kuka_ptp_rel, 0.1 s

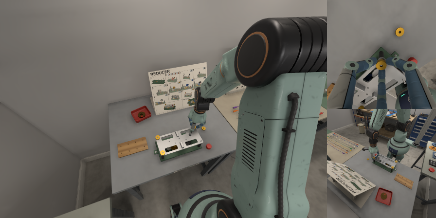R joints 7 26 119 1 30 151, 416 -50 86, 0 0 -100, -93 -36 0, 24, tips 0 -20 147, 17 11 147, -17 11 146. Torso joints 316. Base. Camera 46 197 715, 65 -11 -76, -17 -99 0

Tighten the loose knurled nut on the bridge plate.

PTP_REL {A1 0.18, A2 -0.01, A3 0.03, A4 0.58, A5 -0.06, A6 -13.43}
GRIP(29.6)
